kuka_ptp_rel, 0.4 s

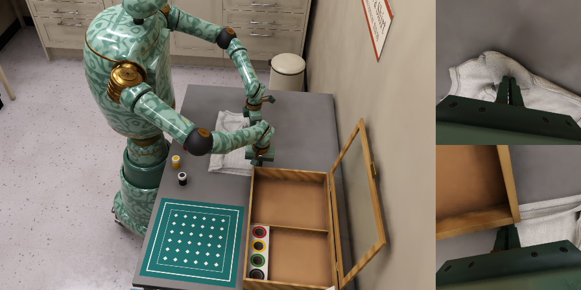R joints 76 31 -96 74 103 -82 -21, 522 -194 15, -3 4 -100, -100 0 3, 3. L joints 74 12 -96 73 98 -88 106, 488 40 17, 0 0 -100, 27 -96 0, 4. Torso joints 352. Base. Camera 498 -1273 1261, -9 69 -72, 99 11 -1

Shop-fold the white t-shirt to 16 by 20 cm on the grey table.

R: PTP_REL {A1 1.95, A2 2.92, A3 -0.28, A4 6.65, A5 0.09, A6 -1.51, A7 4.21}
R: GRIP(2.1)
L: PTP_REL {A1 1.46, A2 1.68, A3 -0.18, A4 4.60, A5 1.08, A6 -1.61, A7 2.24}
L: GRIP(5.9)
